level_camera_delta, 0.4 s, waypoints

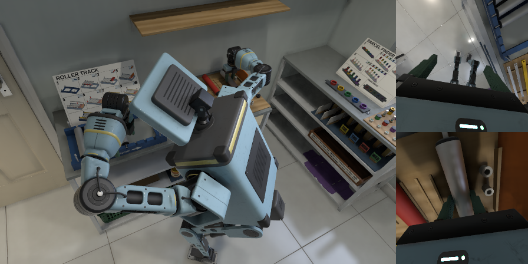R 292 1089 1447, 0 100 0, 89 0 45, 37. L -231 815 641, 0 100 0, 31 0 95, 110. Base. Camera 1880, 5 75 66, 100 -7 0

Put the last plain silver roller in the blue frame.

R495465495500500500490 L500500500 B500500500
